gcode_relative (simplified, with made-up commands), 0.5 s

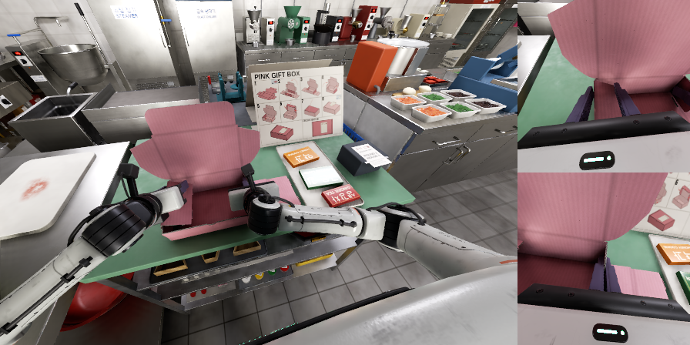R 535 -86 34, 85 -2 -53, -2 -100 0, 3. L 533 136 73, 81 -10 -58, -2 -99 14, 50. Base. Head -15 46. Camera 142 -22 479, 68 -19 -71, -27 -96 0

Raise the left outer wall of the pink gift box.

T1 G91 G1 X2.9 Y-2.9 Z1.6 A0.0 B2.4 C-0.7 S0.5
T2 G91 G1 X4.1 Y-1.9 Z36.0 A-0.7 B-4.7 C0.5 S29.5
